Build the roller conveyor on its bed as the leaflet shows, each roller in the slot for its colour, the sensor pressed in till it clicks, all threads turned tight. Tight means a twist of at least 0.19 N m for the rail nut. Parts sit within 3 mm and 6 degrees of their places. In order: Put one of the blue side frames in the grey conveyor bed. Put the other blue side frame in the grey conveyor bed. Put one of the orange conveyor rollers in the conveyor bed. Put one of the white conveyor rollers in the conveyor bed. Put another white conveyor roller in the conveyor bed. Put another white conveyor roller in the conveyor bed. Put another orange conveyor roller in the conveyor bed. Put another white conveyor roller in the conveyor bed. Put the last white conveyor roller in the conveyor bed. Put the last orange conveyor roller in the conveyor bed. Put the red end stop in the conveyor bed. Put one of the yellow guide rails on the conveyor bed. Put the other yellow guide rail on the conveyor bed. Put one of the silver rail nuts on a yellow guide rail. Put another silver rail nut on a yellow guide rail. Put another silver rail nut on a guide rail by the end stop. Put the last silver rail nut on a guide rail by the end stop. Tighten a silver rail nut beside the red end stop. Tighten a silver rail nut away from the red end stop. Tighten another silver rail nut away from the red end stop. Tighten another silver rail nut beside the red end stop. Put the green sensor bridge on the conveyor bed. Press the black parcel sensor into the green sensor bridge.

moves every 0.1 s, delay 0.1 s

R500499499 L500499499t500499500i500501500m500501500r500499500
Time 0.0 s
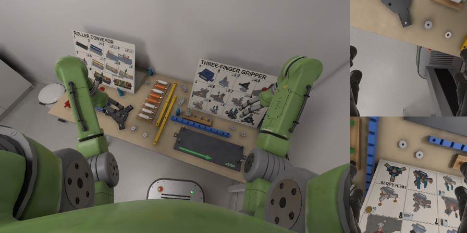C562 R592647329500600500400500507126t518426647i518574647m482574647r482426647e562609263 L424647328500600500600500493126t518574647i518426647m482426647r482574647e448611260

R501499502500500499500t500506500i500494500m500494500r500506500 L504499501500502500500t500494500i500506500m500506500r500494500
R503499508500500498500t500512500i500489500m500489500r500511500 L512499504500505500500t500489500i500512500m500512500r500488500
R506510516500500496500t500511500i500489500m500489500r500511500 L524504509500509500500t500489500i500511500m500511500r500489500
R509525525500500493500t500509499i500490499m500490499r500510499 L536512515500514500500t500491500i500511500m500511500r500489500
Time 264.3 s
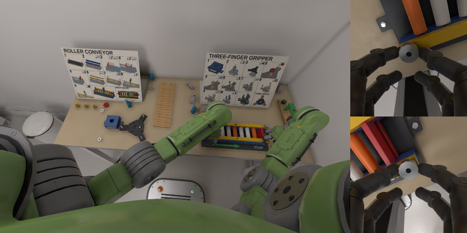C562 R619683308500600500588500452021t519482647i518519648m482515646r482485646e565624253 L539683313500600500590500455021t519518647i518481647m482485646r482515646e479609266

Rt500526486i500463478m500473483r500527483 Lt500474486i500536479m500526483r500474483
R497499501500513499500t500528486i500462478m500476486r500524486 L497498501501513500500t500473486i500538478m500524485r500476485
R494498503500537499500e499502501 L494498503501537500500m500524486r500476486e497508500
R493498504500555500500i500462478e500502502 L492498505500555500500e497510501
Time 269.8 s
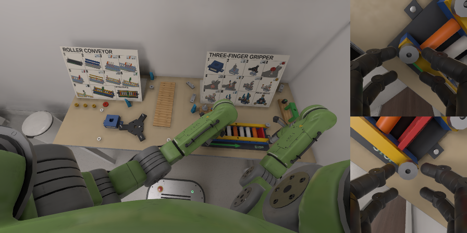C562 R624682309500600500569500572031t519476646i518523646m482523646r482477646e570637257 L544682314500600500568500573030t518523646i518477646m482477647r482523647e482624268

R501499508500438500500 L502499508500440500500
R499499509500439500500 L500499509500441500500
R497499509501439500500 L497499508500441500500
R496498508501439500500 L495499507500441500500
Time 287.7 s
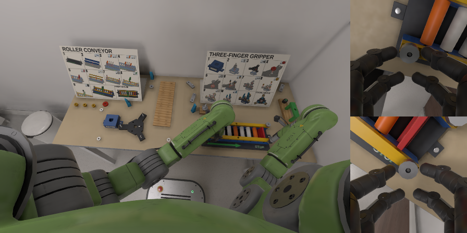C562 R624681308499600500580501560030t517477646i518522646m482513643r482487643e569636256 L542681312500600500598500522029t520523646i518478646m482487644r482513644e480628266

Lm500496501
hold
Lm500498500
Rm500501501r500499500
Lr500501500
hold
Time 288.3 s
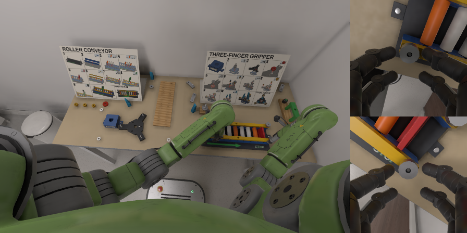C562 R624681308499600500580501560034t518475647i518525647m482524647r482476646e569636257 L542681312500600500598500522031t518524646i518476646m482477646r482523646e480628266

R499494499 L499494499
R499484499 L499485499
R499478500500498499500 L497479498500498500500
R499476502500493499500 L492479497500495500500
R499480504500484500500 L483483493500489500500
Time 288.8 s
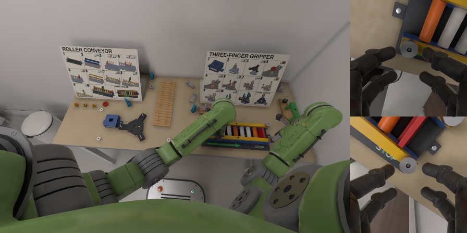C562 R624676308500600500579500561034t518475647i518525647m482525647r482476646e570635257 L541676312500600501597500523031t518524646i518476646m482477646r482523646e480626266

R499485506500473501500 L471486488499480500500
R499489508500466500500 L461491484499473501500
R499491509500463500500 L455494482499468501500
R500493509500462500500 L453496481500466500500
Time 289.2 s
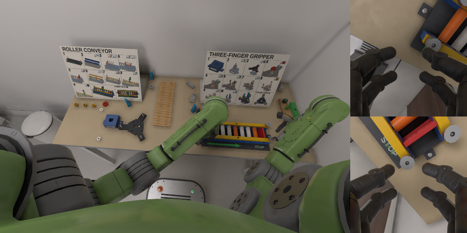C562 R624670311500600500554500584034t518475647i518525647m482525647r482476646e571630259 L531670308500600500588499547031t518524646i518476646m482477646r482523646e471625261

R500494509500461500500 L452496481500466501500
R500494510501461500500 L452497481499466501500e466497473
R500494510501461500500 L452497481499465501500
R500493510500462500500 L451497481499465501500
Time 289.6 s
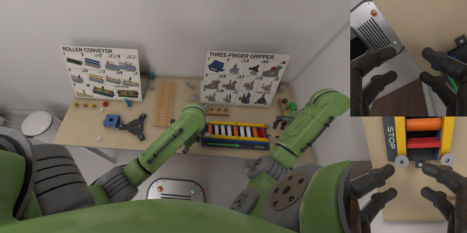C562 R624667315499600500500500600034t518475647i518525647m482525647r482476646e573626262 L512669300501600501556499583031t518524646i518476646m482477646r482523646e456624249

R500493509500462500500 L451497481499466501500
R500493509501462499500 L452497481499466501500e473493466
R500494509501461499500 L452498481499465501500e477498464
R500494509500461500500 L451498481500465501500e482503463
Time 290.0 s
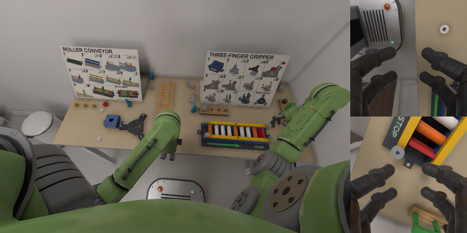C562 R625665320500600500447500585034t518475647i518525647m482525647r482476646e575622265 L493667293501600500510500600031t518524646i518476646m482477646r482523646e443621235

R500494509500462500500 L452498480500466501500
R500494509500462500500 L453497481499467501500
R500494509501464500500 L454497481499468501500
R500495507500469500500 L461498484499472501500
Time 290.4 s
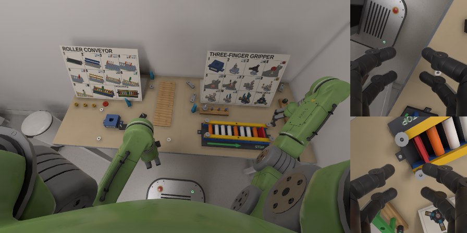C562 R625663324500600499410500544034t518475647i518525647m482525647r482476646e576618268 L473665285501600500462500592031t518524646i518476646m482477646r482523646e438621218

R500496505500476500500 L470499487499478501500
R499497504500485500500 L481500492500486501500
R499499502501493500500 L490500496
L496500498500498501500
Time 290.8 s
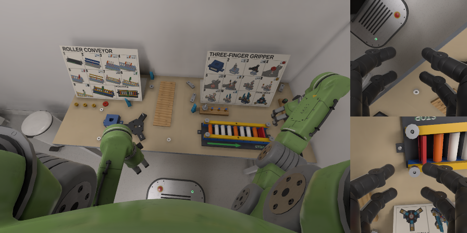C562 R625661327499600499400500510034t518475647i518525647m482525647r482476646e577615270 L461665280501600500434500575031t518524646i518476646m482477646r482523646e444622207

hold
hold
hold
hold
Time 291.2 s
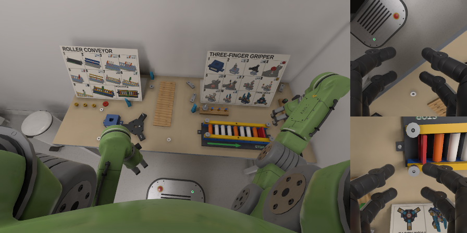C562 R625661327500600500400500508034t518475647i518525647m482525647r482476646e577615269 L460665280500600500433500574031t518524646i518476646m482477646r482523646e444622207

R500500499 L499501500
hold
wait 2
B502497500
B509489500
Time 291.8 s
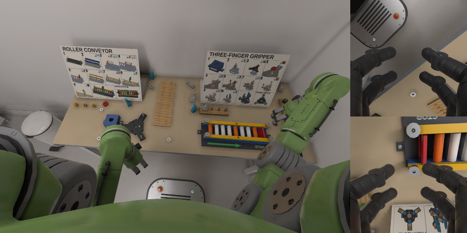C562 R625661327500600500400500508034t518475647i518525647m482525647r482476646e577615269 L460665280500600500433500574031t518524646i518476646m482477646r482523646e444622207

L501500500 B518478500
B526467499
B533458499
B537453499
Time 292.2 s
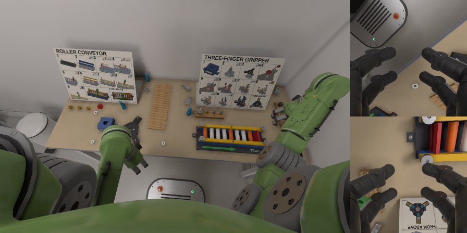C562 R626661327500600500400500508034t518475647i518525647m482525647r482476646e577615269 L461665280500600501433500574031t518524646i518476646m482477646r482523646e444622207

B539451499
B537453499
R497497498500500499500 B534458499
B527467499
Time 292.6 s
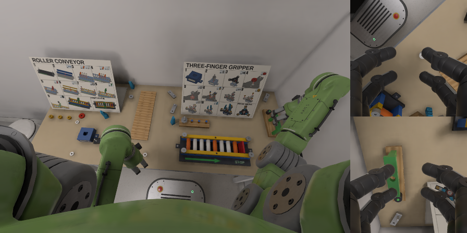C562 R624662326499600500400499508034t518475647i518525647m482525647r482476646e573615267 L459665279499600500433500574031t518524646i518476646m482477646r482523646e440622204

B519477499
B509488500
hold
L496500497
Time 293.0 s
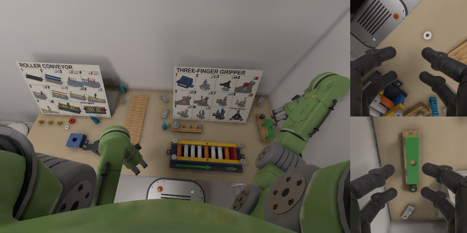C562 R624662326500600500400500508034t518475647i518525647m482525647r482476646e574615267 L459665279499600500433500574031t518524646i518476646m482477646r482523646e442622205

hold
hold
hold
hold
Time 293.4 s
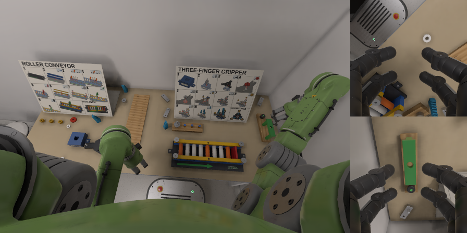C562 R625661327500600500400500508034t518475647i518525647m482525647r482476646e577615270 L460665280500600500433500574031t518524646i518476646m482477646r482523646e445622207

hold
hold
hold
R496510499500499500500
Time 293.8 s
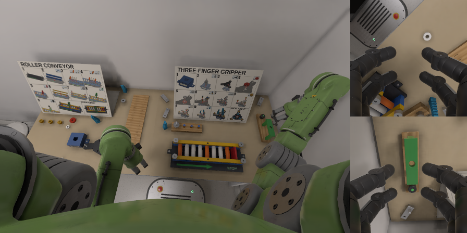C562 R625662327500600500400500508034t518475647i518525647m482525647r482476646e576615269 L460665280500600500433500574031t518524646i518476646m482477646r482523646e444622207

R495523500501498500500
R495533500
R498535500
R499531500
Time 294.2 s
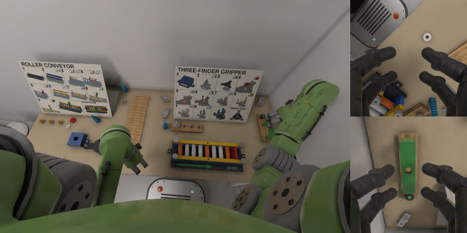C562 R624672327500600500400500506034t518475647i518525647m482525647r482476646e575620268 L460665280500600500433500574031t518524646i518476646m482477646r482523646e444622207

R499522499
R499512499
hold
hold
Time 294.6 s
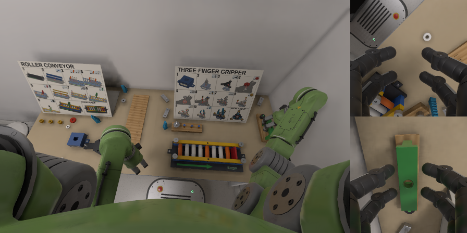C562 R624680327500600500400500506034t518475647i518525647m482525647r482476646e575624268 L460665280500600500433500574031t518524646i518476646m482477646r482523646e444622207

hold
R499499499t500503500i500497500m500496500r500502500
Rt500508500i500491500m500494500r500508500
Ri500493500m500494500r500510500
Ri500494500m500494500r500505500
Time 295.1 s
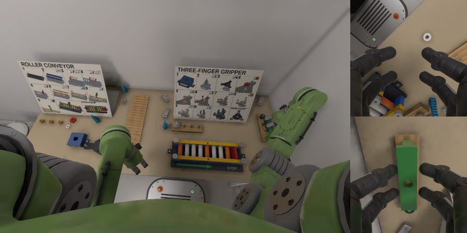C562 R623680327500600501400500506023t518481647i518520647m482520647r482480646e575624267 L460665280500600500433500574031t518524646i518476646m482477646r482523646e444622207

Rt500501500i500498500m500498500r500501500
Rt500507498i500488496m500489496r500509497
Rt500514494i500479491m500479491r500520492
Rt500519491i500473487m500473487r500527487
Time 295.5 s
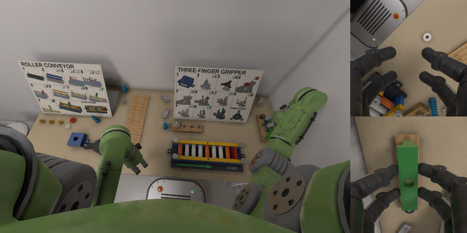C562 R623680327500600501400500506020t518482647i518518647m482518647r482482647e575624267 L460665280500600500433500574031t518524646i518476646m482477646r482523646e444622207

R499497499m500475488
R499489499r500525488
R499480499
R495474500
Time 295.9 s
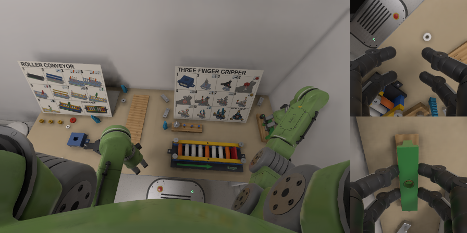C562 R623678327500600501400500506018t518483646i518517646m482517646r482483646e574624267 L460665280500600500433500574031t518524646i518476646m482477646r482523646e444622207

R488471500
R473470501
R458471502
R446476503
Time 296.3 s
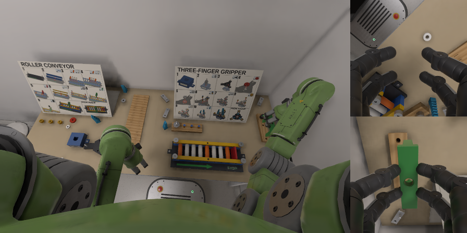C562 R616666327500600501400500506017t518484646i518517646m482517646r482484646e572620266 L460665280500600500433500574031t518524646i518476646m482477646r482523646e444622207

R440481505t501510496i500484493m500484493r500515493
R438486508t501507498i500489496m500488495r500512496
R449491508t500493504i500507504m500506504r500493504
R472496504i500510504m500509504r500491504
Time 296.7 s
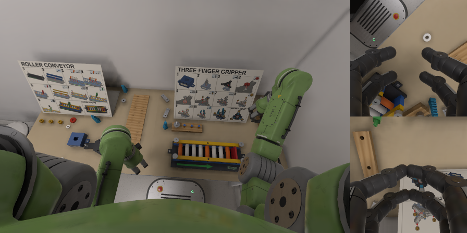C562 R592658330501600501400501506000t519492643i518504642m482506643r482495643e563619263 L460665280500600500433500574031t518524646i518476646m482477646r482523646e444622207

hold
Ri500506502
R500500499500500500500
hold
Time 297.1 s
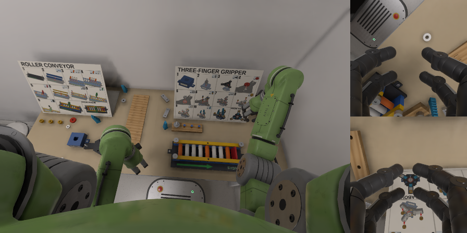C562 R588658330500600501400500506011t518486646i518514646m482514646r482486646e560619262 L460665280500600500433500574031t518524646i518476646m482477646r482523646e444622207

hold
hold
R503495498500506500500t500495500i500505500m500505500r500495500
R506493496500513500500t500489500i500511500m500511500r500489500e501492498
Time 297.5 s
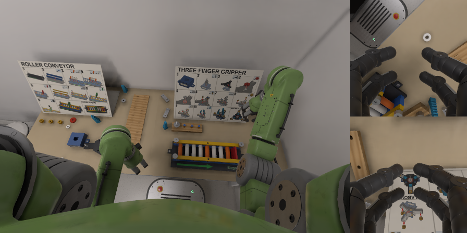C562 R588658330501600501400501507013t518486646i518514646m482514646r482486646e560619262 L460665280500600500433500574031t518524646i518476646m482477646r482523646e444622207

R510496494500522500500t500485500i500515500m500515500r500484500
R513501491500529500500t500483500i500518500m500517500r500482500
R516506489500535500500t500483500i500518500m500518500r500482500
R517507489500537500500t500483500i500518500m500518500r500482500
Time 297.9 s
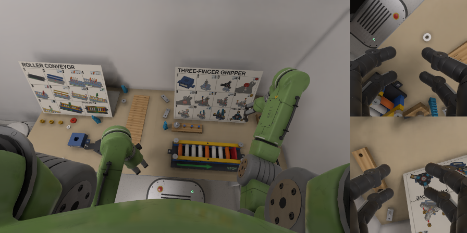C562 R593658328501600500409501541049t518467646i518532647m482532646r482468646e561619261 L460666280500600500433500574031t518524646i518476646m482477646r482523646e444622207

R518509489500538500500t500483500i500518500m500519500r500482500
R517509489500538500500t500483500i500518500m500519500r500482500
R517509489500538500500t500486500i500515500m500515500r500485500
R517509489500539500500
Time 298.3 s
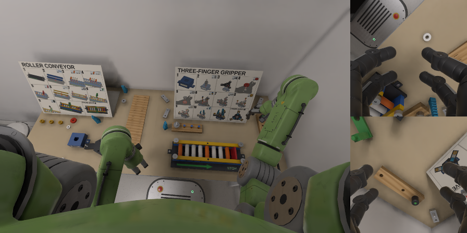C562 R599661324501600500438500579088t518447647i518552647m482552647r482448647e563624260 L460666280500600500433500574031t518524646i518476646m482477646r482523646e444622207

R517509489500538500500
R517510489500538500500
R517509489500538500500
R517509489500538500500
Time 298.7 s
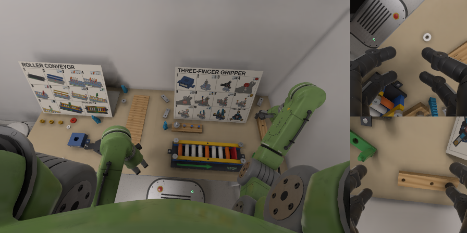C562 R607666319500600500497500600105t518439647i518560647m482561647r482439647e565629260 L460666280500600500433500574031t518524646i518476646m482477646r482523646e444622207

R516508490500536499500
R515508490500534499500
R512506492500527500500
R509504494500520500500
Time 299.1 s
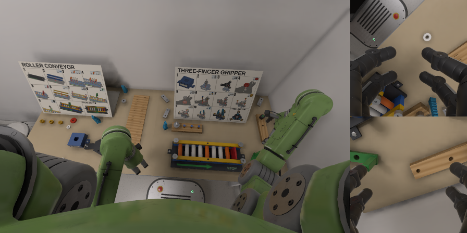C562 R614670315500600500546500589105t518439647i518560647m482561647r482439647e568633260 L460666280500600500433500574031t518524646i518476646m482477646r482523646e444622207

R504502497500510500500
hold
R499499499500500499500
hold
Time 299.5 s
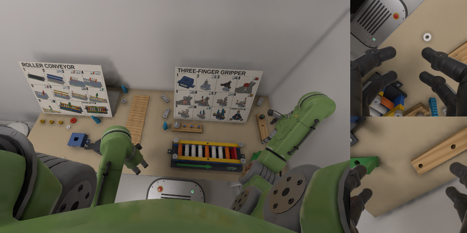C562 R616671314500600500557500582105t518439647i518560647m482561647r482439647e569635260 L460666280500600500433500574031t518524646i518476646m482477646r482523646e444622207

R499500500500500500500
R500500500
hold
B499500500
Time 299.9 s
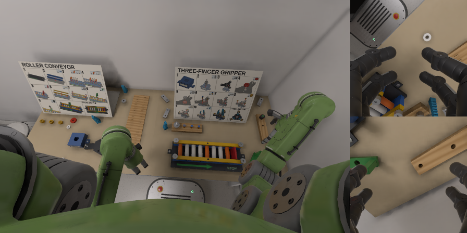C562 R616671314500600500557500582105t518439647i518560647m482561647r482439647e569635260 L460666280500600500433500574031t518524646i518476646m482477646r482523646e444622207

B491503500
R499499499 B477507500
B462511500
B452514500
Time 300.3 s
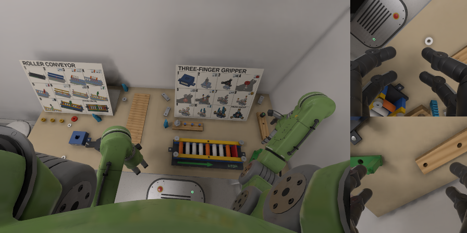C563 R615671313500600499557501582105t518439647i518560647m482561647r482439647e568634256 L459666278499600500433500574031t518524646i518476646m482477646r482523646e443622204

B448516500
B451515500
B461511500
B476507500
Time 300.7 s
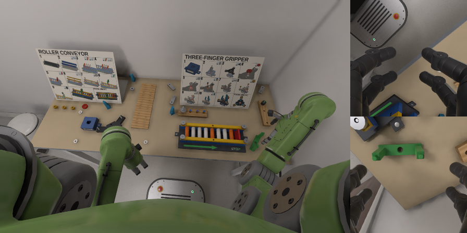C562 R616670315500600500557499582105t518439647i518560647m482561647r482439647e570635264 L460666281500600501433499574031t518524646i518476646m482477646r482523646e446622211

hold
hold
hold
hold
